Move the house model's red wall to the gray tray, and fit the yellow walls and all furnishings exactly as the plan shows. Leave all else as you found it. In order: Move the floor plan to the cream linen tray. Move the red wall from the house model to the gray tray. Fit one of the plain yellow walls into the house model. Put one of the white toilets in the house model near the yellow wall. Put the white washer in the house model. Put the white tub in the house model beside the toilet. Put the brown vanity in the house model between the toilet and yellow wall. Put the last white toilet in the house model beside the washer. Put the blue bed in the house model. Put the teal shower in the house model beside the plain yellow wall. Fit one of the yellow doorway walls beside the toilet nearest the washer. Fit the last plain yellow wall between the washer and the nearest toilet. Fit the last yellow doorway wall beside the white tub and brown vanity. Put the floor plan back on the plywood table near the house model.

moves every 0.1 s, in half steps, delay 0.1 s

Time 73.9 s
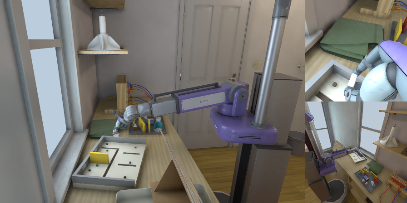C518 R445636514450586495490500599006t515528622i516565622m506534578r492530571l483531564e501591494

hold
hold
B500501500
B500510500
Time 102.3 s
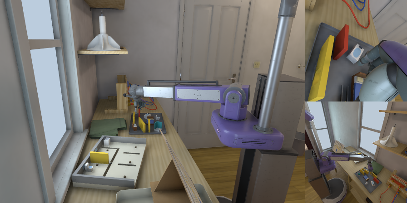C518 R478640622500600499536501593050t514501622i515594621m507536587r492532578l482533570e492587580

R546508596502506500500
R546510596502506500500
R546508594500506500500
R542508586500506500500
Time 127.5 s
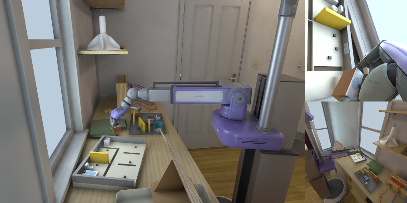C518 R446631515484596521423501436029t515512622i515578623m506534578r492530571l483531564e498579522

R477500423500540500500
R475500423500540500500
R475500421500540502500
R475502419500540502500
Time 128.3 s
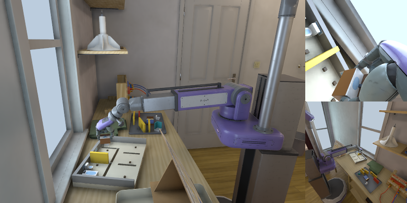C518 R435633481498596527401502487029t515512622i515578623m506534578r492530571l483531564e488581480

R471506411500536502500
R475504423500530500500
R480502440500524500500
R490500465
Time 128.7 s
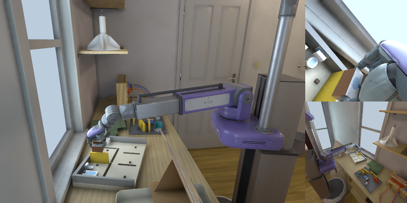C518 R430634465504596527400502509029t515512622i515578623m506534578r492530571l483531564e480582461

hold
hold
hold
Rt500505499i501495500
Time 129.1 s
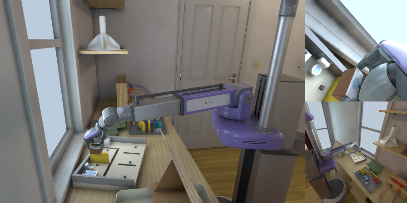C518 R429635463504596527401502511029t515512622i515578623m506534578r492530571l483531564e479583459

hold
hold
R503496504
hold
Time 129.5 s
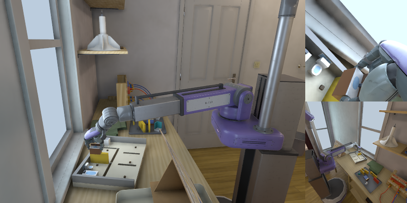C518 R429634463504596527401502510029t515513622i516579623m506534579r492530571l483531564e479583459

R503498504
R502498502500502500500
hold
hold
R502522502
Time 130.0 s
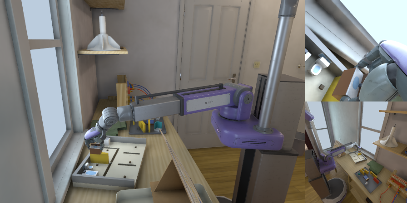C518 R429634463505596527401502511029t515513622i516579623m506534579r492530571l483531564e479583459

R502548502
R500562502500502502500
R502562502
R502552500500502500500
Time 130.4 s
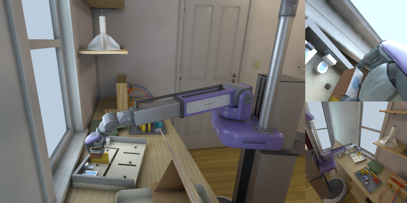C518 R429644464504596528401501512029t515513622i516579623m506534578r492530571l483531564e479593458

R502536500
R502518502
hold
hold
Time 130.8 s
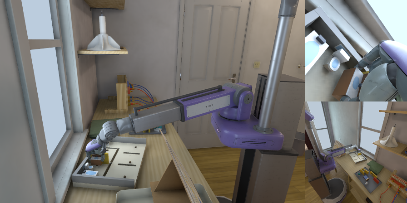C518 R429652463505596528401501513029t515513622i516579623m506534578r492530571l483531564e479597458

hold
R502498502500500502500
R502500502499500504500
R502502502
R500504502
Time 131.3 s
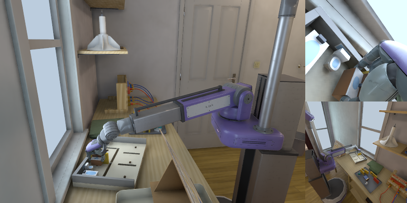C518 R429652463503596527401500513029t515513622i516579623m506534578r492530571l483531564e479598458

R500504502
R502504502
R502504502
R502506502
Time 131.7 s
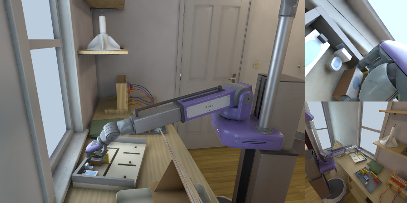C518 R429653463503596527401500513029t515513622i516579623m506534578r492530571l483531564e479599458

R502504502
R502502502
hold
hold
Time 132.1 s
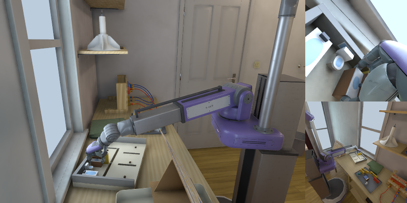C518 R429654463503596527401500513029t515513622i516579623m506534578r492530571l483531564e479600458

Rt501503500i500496500
Rt500501500i500499500r500500499
Rt500499500i500501500r500500501l500500501
Rr499500500l499500500
Rt500499500i500501500r500500499l501500500
Rt500499500i500501500r500500499l501500500
Rt500496500i500503500l501500500
Rt500494500i500507500m500501503r500500502l500500502
Rt500493500i500509499r499501503l500500504
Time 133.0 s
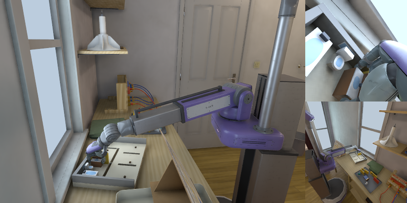C518 R429654463503596527401500513038t515507622i516585623m506534580r492530572l483531564e479600458

Rt501496500m500502506l500501506
Rt500499500m500502505r499501503
Rm500502505r500501503
Ri499501500l500501502
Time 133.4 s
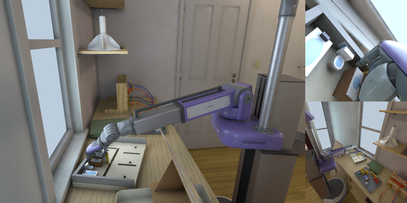C518 R429654463503596527401500513044t515504622i516590622m506536586r491531577l482531569e479600458

Rr500500501l500501502
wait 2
R504498501i500501500
hold
R506498501
hold
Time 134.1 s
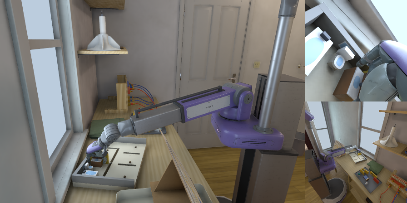C518 R430654463503596527401500513044t515505622i515590622m506537587r491531578l482532570e480600458

R504496501
hold
hold
R502498502
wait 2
R502484502
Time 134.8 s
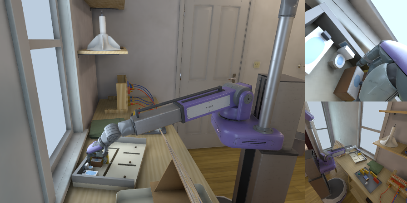C518 R430654463503596527401500513044t515505622i515591622m506537587r491531578l482532570e480600458

R502468502
R502450502
R502442502
R502444502
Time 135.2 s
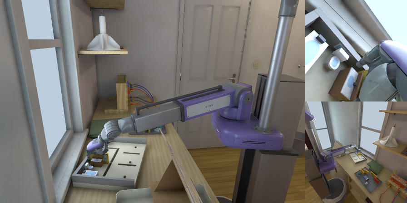C518 R430646463503596527401500513044t515505622i515591622m506537587r491531578l482532570e480593458

R502452502
R502470502
R500486502
hold
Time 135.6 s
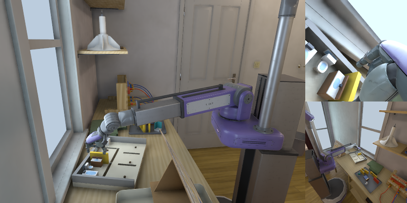C518 R430640463503596527401500513044t515505622i515591622m506537587r491531578l482532570e481587458

hold
hold
R517494532500494500500t500502500i500497501
R533492564500488500500t500506500i500493501
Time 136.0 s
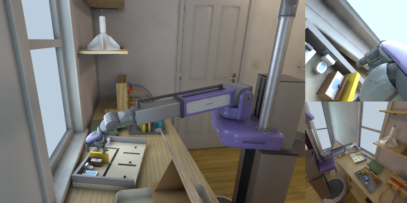C518 R432639467503596527401500510043t515505622i515589622m506537587r491531578l482532570e482587460

R545490588500482500500t500509500i500490501
R549488601500480500500t500510500i500489501
R552488607500478500500i500489500
R552488607500476500500t500505500i500492500
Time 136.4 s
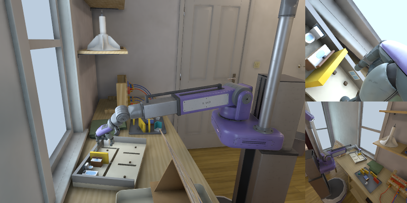C518 R440638485499596527400500497028t515515622i515578623m506537587r491531578l482532570e493585481

R552488607500474500500t500504500i500495500
R552488607500474500500t501505500
R552488607500472500500t500498499i500496499
R552490609500472500500t501504499i501491499m500499498r500499498l501500499
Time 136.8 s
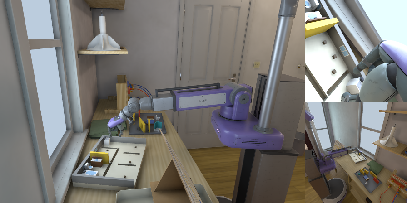C518 R451636506494596526402500478020t515519622i515572623m506537587r491531578l482532570e505584504

R552490609500472500500t500499500i500501500m500500501r500500499l500500501
R552492609500470498500t500502500m500500501r500501500
R552492607500470498500t500502500m500500501r500500501
R550492607500470500500t500503500
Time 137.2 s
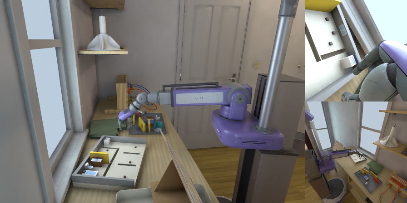C518 R461634528489596524409500459020t515520622i515572623m506536587r491532578l481532571e515582527

R552492607502468500500
R552494607502468500500r500500499
R550496605500470500500
R550498607500470498500
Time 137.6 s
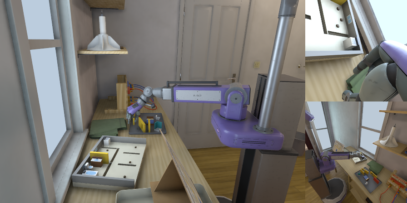C518 R471633550483596521420499440017t515522622i515573623m506536587r491531578l481532571e523581549

R550500607502468498500
R552502607502468498500
R552506607500470498500
R550510607500470498500
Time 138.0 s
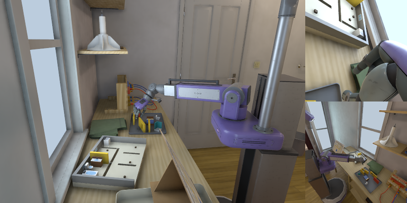C518 R482633572479596516436499423017t515522622i515573623m506536587r491531578l481532571e527582573

R550514605502470498500
R550516605502470498500
R550522605502470498500
R550526605502472498500
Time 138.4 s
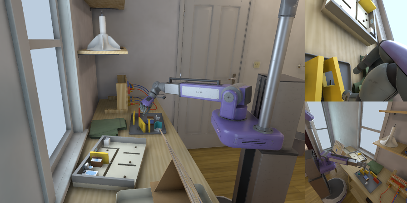C518 R492637594476596512454499411017t515522622i515573623m506536587r491531578l481532571e531585597

R547528604502474498500
R547528604502474498500
R547530604502474498500
R549532603502476498500
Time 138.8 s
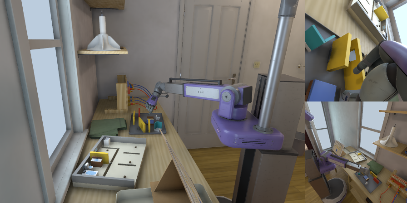C518 R501642615474596507471499404017t515522622i515573623m506536587r491531578l481532571e534590619

R547532600501478496500
R543530592502480498500
R535524577502482498500
R528518558502488498500
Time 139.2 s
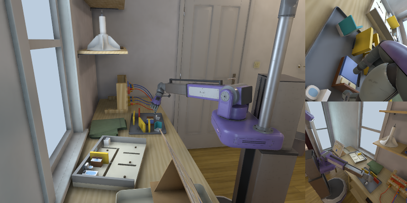C518 R510649634474596503486499401017t515522622i515573623m506536587r491531578l481532571e537596639

R515510532502494498500
R506502511
hold
R502498498500500500500
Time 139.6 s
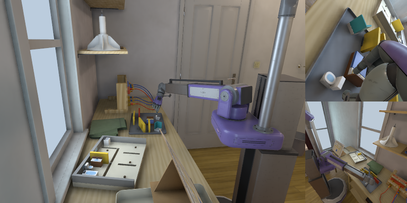C518 R512650639474597503488500401017t515522622i515573623m506536587r491531578l481532571e538597644

hold
R500512498
R499534496
R499546494
R499544496
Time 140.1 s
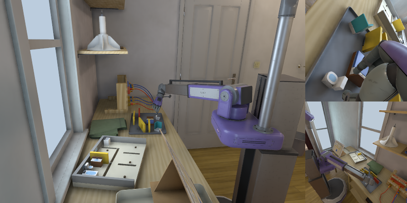C518 R512655638474597503488500401017t515522622i515573623m506536587r491531578l481532571e537602644

R499528496
R500512498
hold
hold
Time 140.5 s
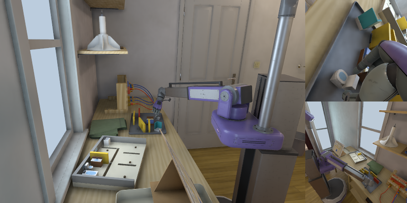C518 R512660638474597503488500401017t515522622i515573623m506536587r491531578l481532571e537605644

hold
hold
R499498496
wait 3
Rt500503500i500494500
Rt500505500i500493500
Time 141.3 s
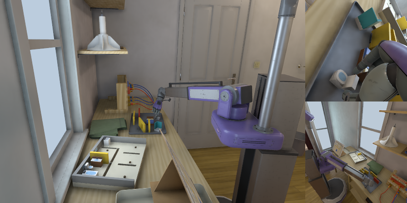C518 R512660638474597503488500401015t515524622i515570623m506536587r491531578l481532571e537605643

Ri500493499
Rt499504500i500494499
Rt499504500
Rt500501499i500502500
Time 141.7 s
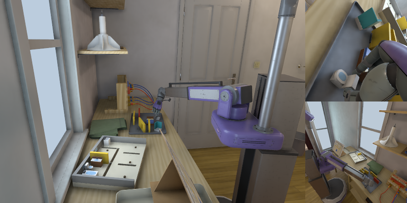C518 R512660638474597503488500401009t515527622i515565622m506536587r491531578l481532571e537605643

Rt501504499i500499500m500499497r500499497l501500498
Rm500498496r500499496l502500497
Ri501497500m500498496r500499496l502499496
Ri500496499m500498496r500499496l501499496
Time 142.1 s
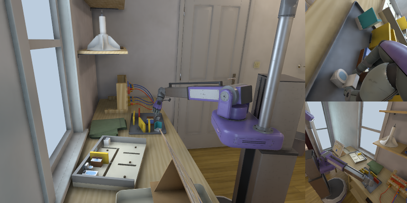C518 R512660638474597503488500401007t515529622i515566623m506535584r492531575l482532568e537605643

Rt500503499m500499496r500499496
Rt500504499i500496499r500499496l501500498
Rm500500497
R500496498r500500497
R500486498
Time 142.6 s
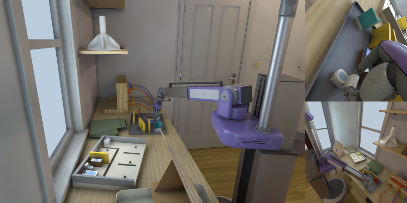C518 R512660638474597503488500401007t515528622i515565622m506534579r492529572l483531564e537605643

R500470498
R502452498
R502438498
R502436500
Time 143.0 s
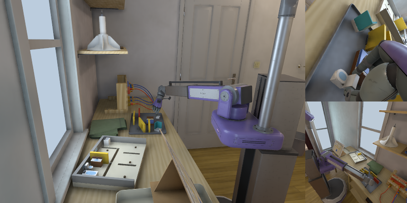C518 R512651637474597503488500401007t515528622i515565622m506534579r492530571l483531564e537598643

R500446500
R500466500
hold
hold
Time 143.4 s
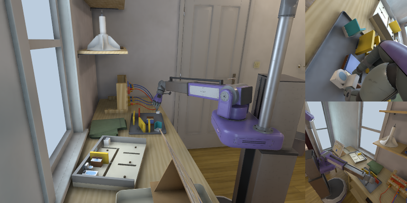C518 R512644638474597503488500401007t515528622i515565622m506534579r492530571l483531564e537591643

R502500498
hold
hold
R485490472500506500500
R469480444500514500500
